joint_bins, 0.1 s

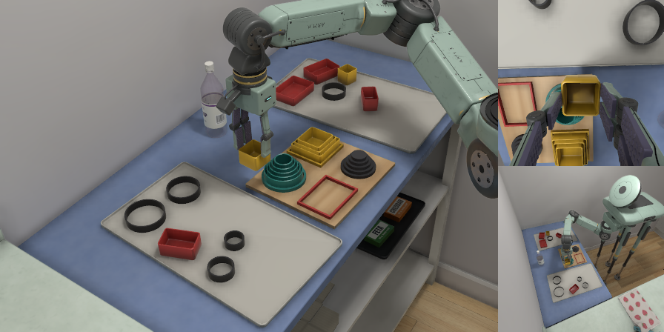R joints 38 111 -78 101 -67 97 -18, 681 139 127, 0 0 -100, 100 -9 0, 48. Torso joints 548. Base. Camera 49 944 883, 49 -61 -62, -81 -59 -6

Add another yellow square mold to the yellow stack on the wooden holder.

142 126 132 136 129 129 123 90 128 128 128 128
